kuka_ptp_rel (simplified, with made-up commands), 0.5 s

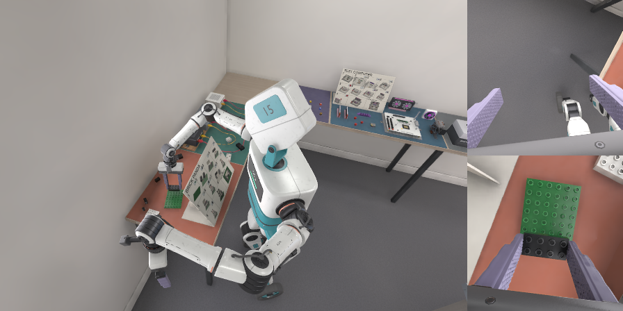R joints 97 49 -119 85 -75 61 -48, 516 -281 870, 3 17 -99, 98 -21 0, 62. L joints 123 35 -111 72 -64 98 -146, 532 256 1148, 0 0 -100, 0 -100 0, 128. Torso joints 395. Base. Camera 400 601 2029, -17 -67 -73, -98 21 4

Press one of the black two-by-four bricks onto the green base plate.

R: PTP_REL {A1 -1.57, A2 -1.39, A3 0.07, A4 -1.20, A5 -0.29, A6 -1.20, A7 0.26}
R: GRIP(52.4)
L: PTP_REL {A1 -0.04, A2 0.02, A3 -0.01, A4 -0.04, A5 -0.01, A6 -0.02, A7 -0.06}
